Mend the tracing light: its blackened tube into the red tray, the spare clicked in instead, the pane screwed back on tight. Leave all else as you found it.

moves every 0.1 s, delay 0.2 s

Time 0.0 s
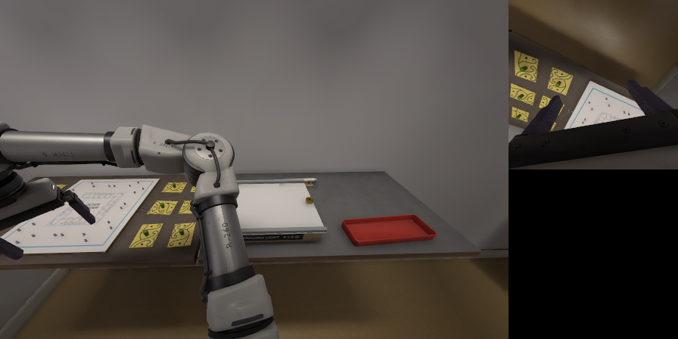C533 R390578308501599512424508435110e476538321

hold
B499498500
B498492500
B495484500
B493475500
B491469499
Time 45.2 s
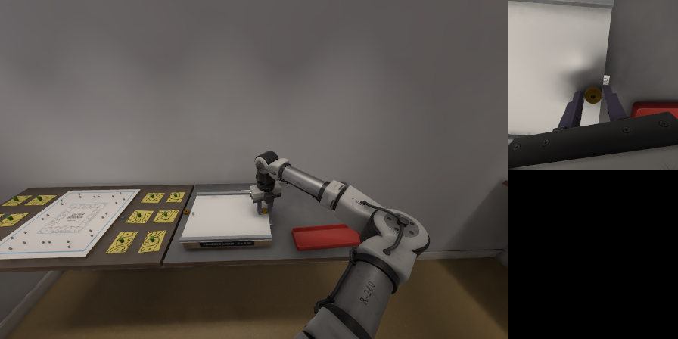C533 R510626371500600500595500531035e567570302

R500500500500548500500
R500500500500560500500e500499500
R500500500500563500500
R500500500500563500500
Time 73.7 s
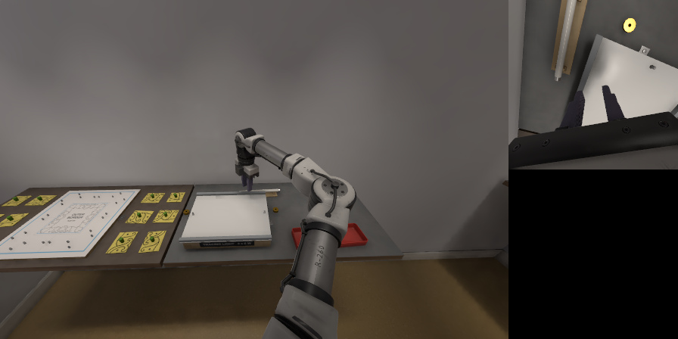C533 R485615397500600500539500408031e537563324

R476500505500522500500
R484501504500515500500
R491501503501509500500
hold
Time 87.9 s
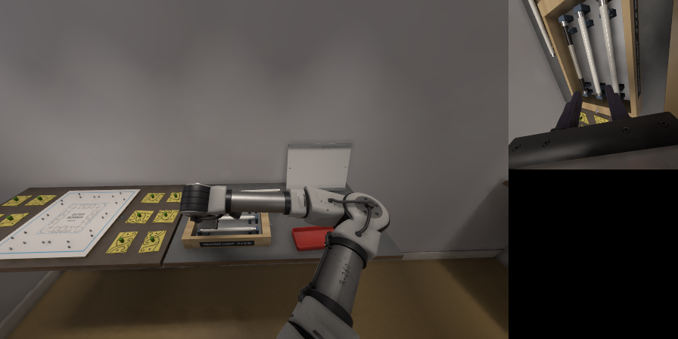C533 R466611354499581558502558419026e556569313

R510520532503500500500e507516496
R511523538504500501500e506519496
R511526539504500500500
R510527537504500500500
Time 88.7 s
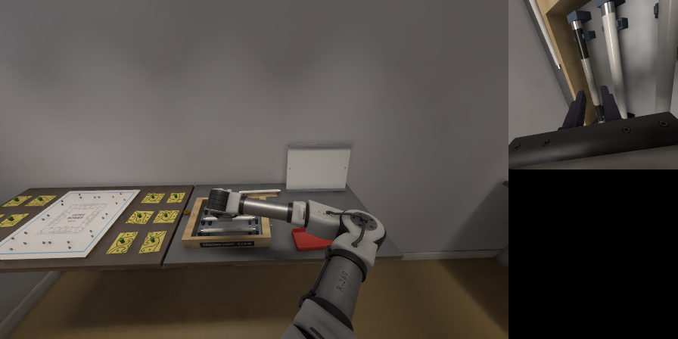C533 R473631381499577564502564423026e558582311

R499512510
R500509507
hold
hold
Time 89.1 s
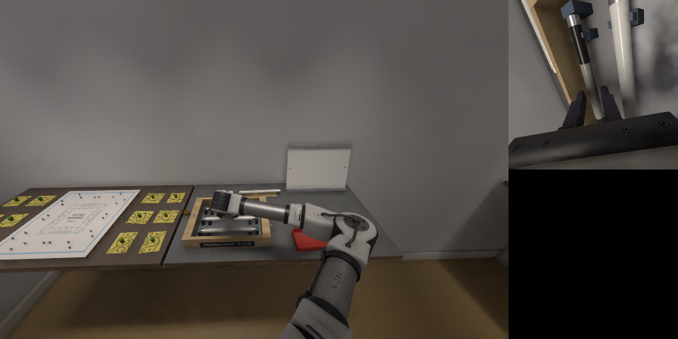C533 R473636385498577564502564423026e557585312

hold
R500500500501500500474
hold
hold
hold
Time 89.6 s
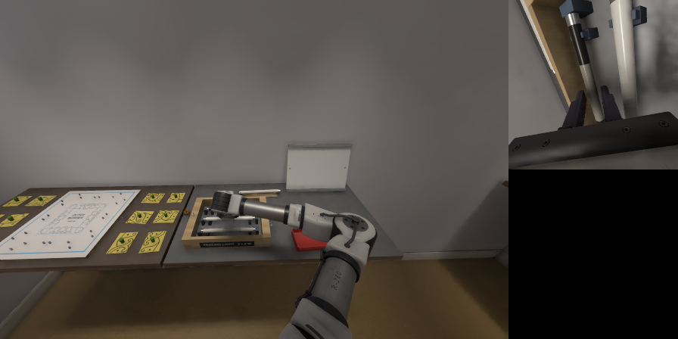C533 R473636385498576565502565424026e557585312

hold
hold
R500498500
R499494500
R499489500
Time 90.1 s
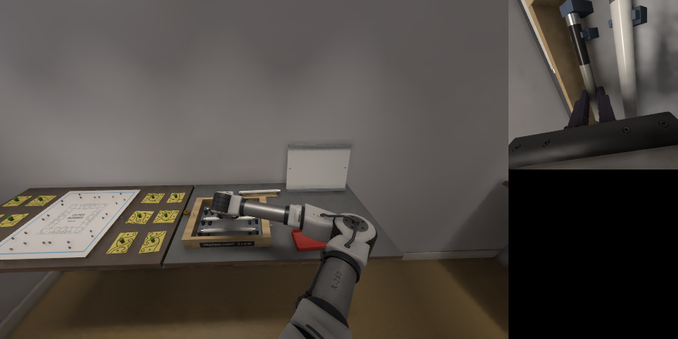C533 R473636385498576565502565424015e557585312

R499483500
R500479500
R501475500
R504471499
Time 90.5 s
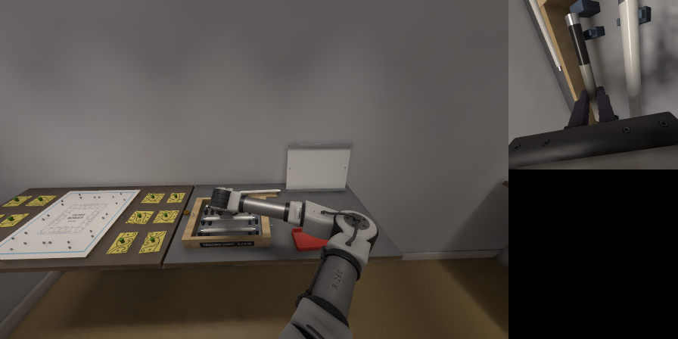C533 R473629385498576565502565424015e557582313

R508472497
R517479494
R528489491499499500500
R540495488498499500500
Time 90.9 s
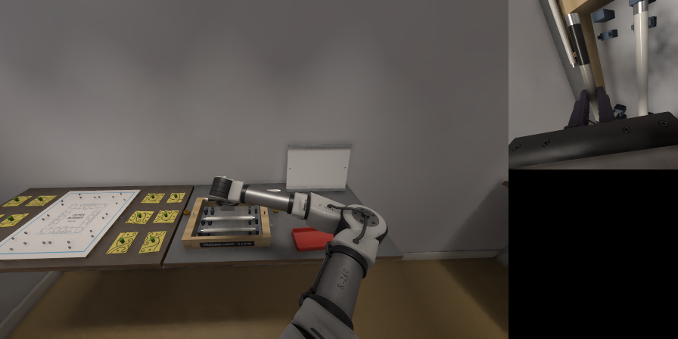C533 R478619383498576565502565424015e560576310

R549497485498499500500
R554498483496499500500
R556499483495499500500e532503452
R556500483493499499500
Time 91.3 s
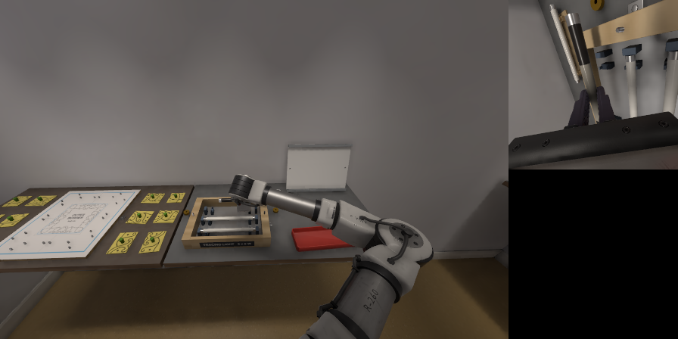C533 R495618378497578562503562422015e573575294

R555501482492499499500
R555501482491499499500
R554502483490499499500
R554504483488499499500
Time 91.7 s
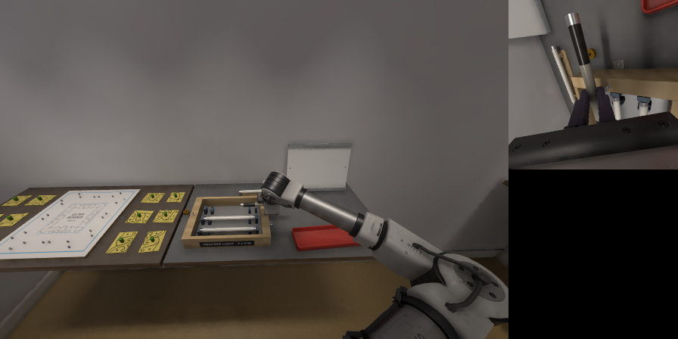C533 R518617370497584553505554416015e583574276

R553504483487499499500
R552505483487499499500
R551505483486499499500
R549505483485499499500
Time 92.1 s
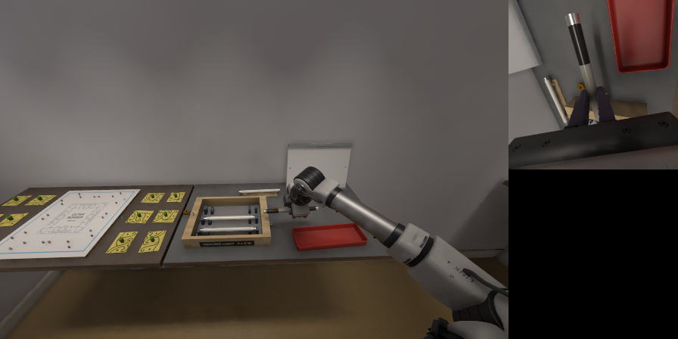C533 R540619363497592538507538408015e587572264

R546505484485499499500
R540505486487499498500
R533504489489499498500
R524503492491500499500
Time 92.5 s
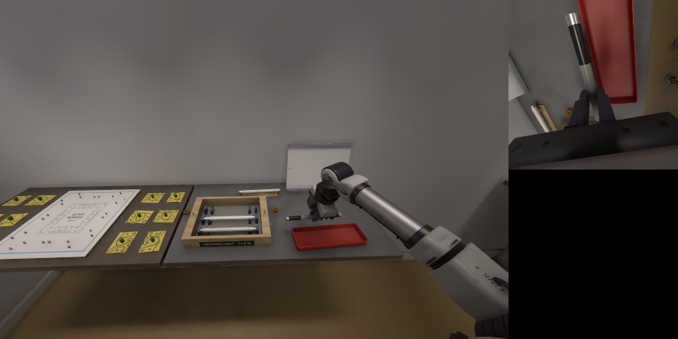C533 R560621356498599517509517402015e587570260

R516503495494500500500
R509502497496500500500
R504500499
hold
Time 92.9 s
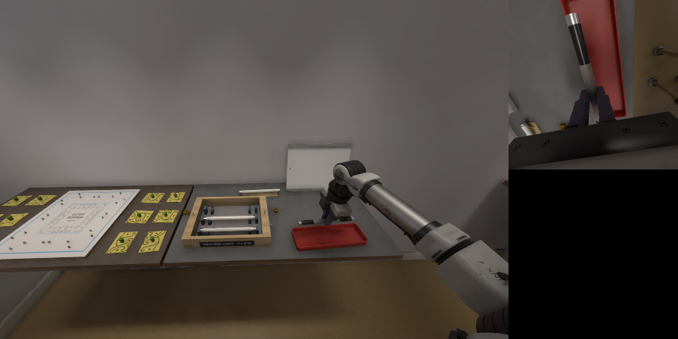C533 R566622354498600509509509401015e587569261

hold
R502504498
R505510496
R508519494e503514491
R509526493500501500500
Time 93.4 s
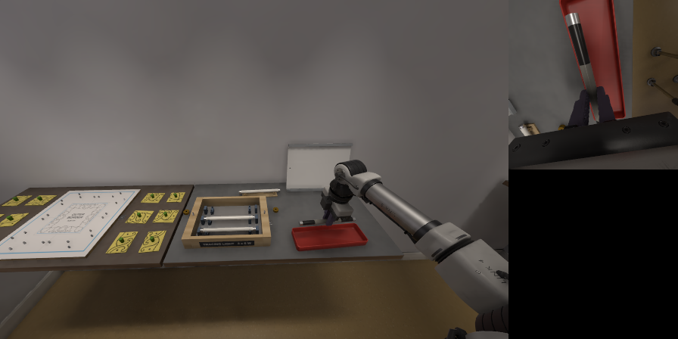C533 R567623353499600509509509401015e587569260

R506531494
R503530497
R501525499
R501518500
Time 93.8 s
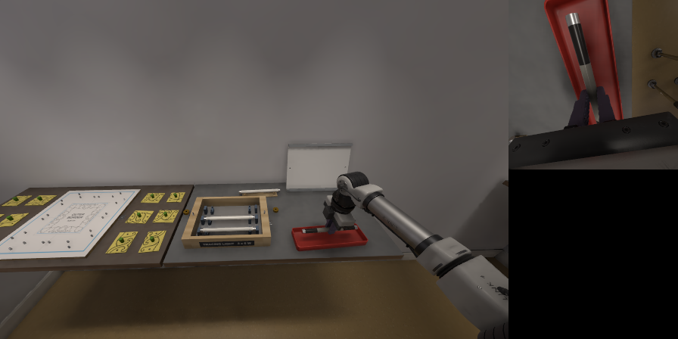C533 R570635351499600509508509401015e588576258

R500513500
R500509500
R500505500
hold
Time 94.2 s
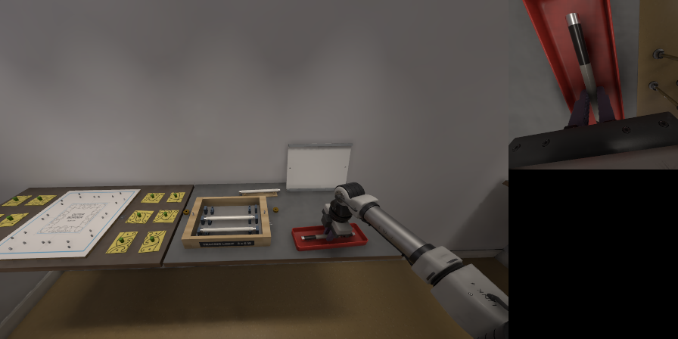C533 R570641351499600509508509401015e588579258

R500501500500500500500
hold
R500501500500500500510
hold
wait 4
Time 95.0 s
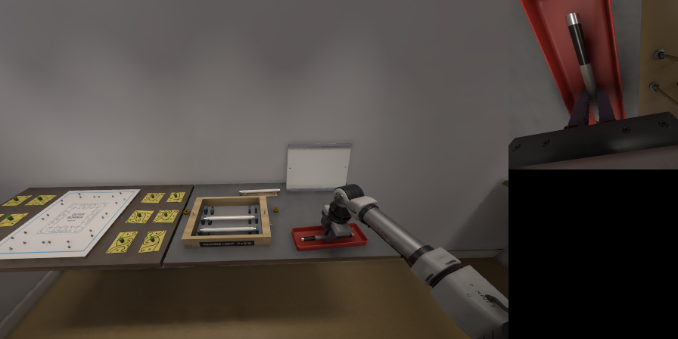C533 R570641351499600509509509401018e588579258

hold
R500495500
R500488500
R500476500
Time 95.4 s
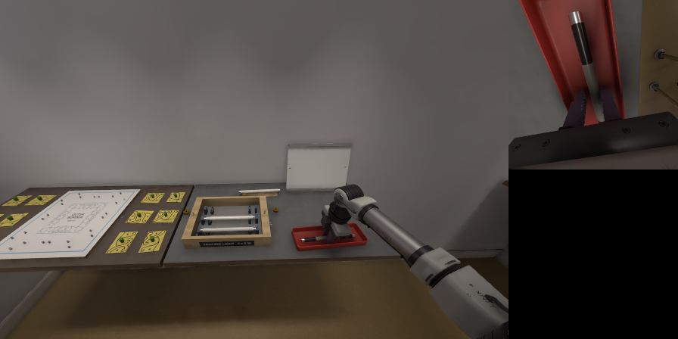C533 R570642351499600509509509401025e588579258

R499467500
R497463502501500500500
R494466505503500499500
R488474511506500498500
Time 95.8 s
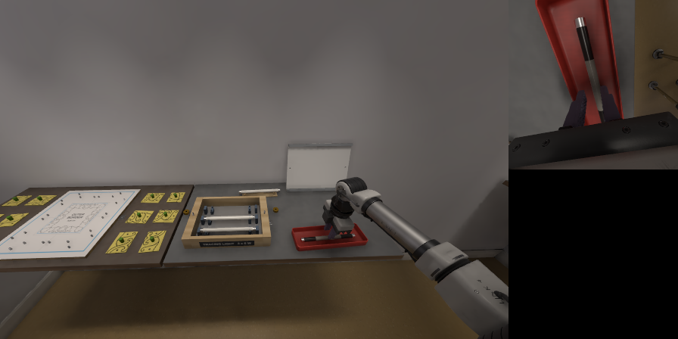C533 R570631351499600509508509401025e588573257

R481482515508500498500
R473488522510501497500
R467489527512501496500
R462489531513500497500
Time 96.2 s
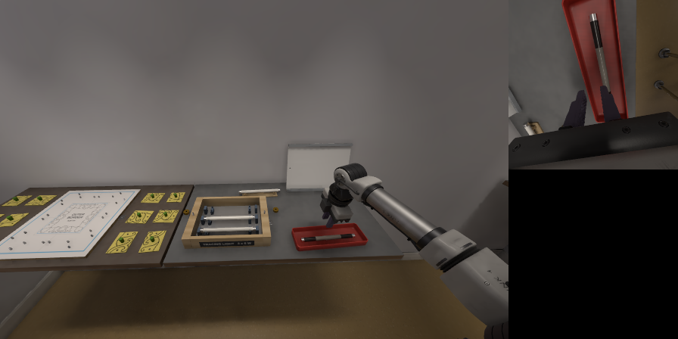C533 R564621356502598518509518402025e587569260

R460489531513500497500e495500522
R459489532512501498500e492501529
R457490533510501499500
R456491533509500500500
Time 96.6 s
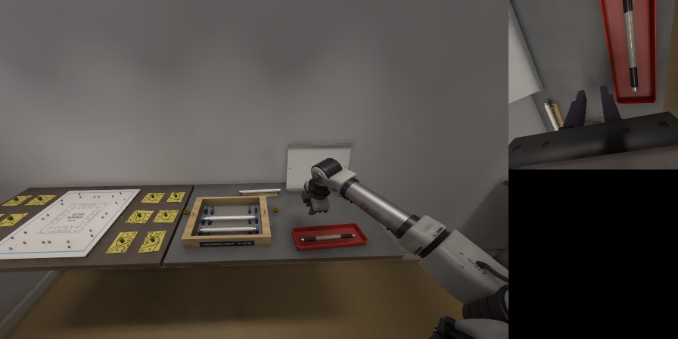C533 R547616370507593537509536407025e585568270

R456491532507500500520
R455491532505500501500
R455492532504500502500
R454493531502499503500
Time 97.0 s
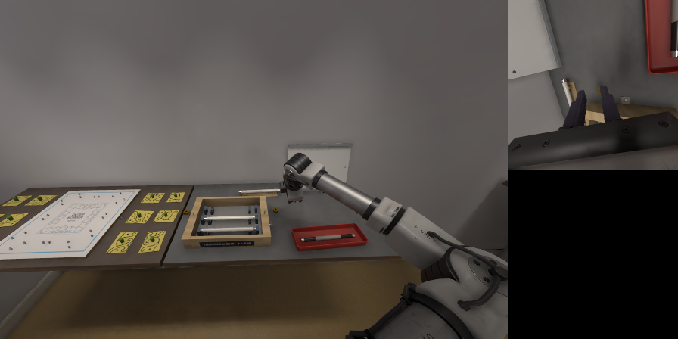C533 R531613382507589545509545411025e578566285

R455494531500499503500
R456494529499499504500
R460496527498500504500
R466497522497500504500
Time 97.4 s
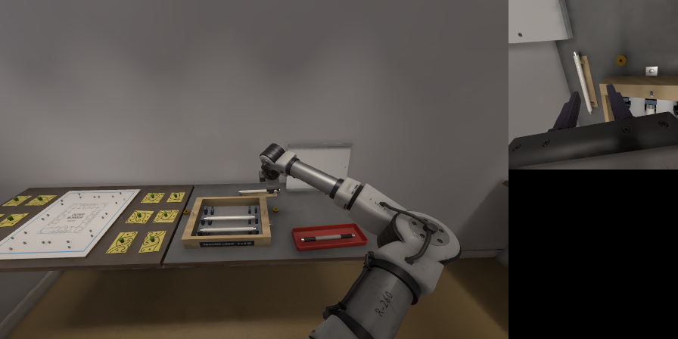C533 R512610395504588547508546412045e567565302

R473498517497499504500
R481498512498499503500
R488498508
R494499504500500501500
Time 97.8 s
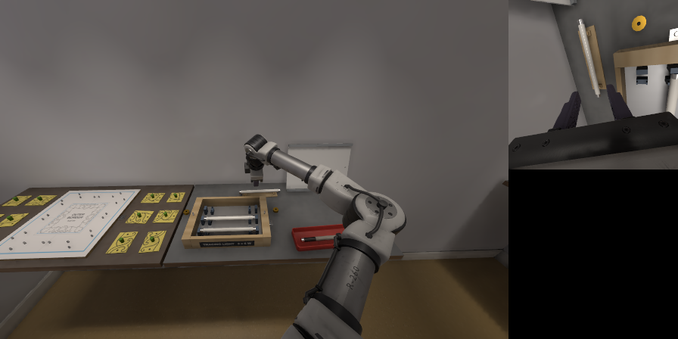C533 R499609404498590543506543410045e557565311

hold
hold
hold
hold
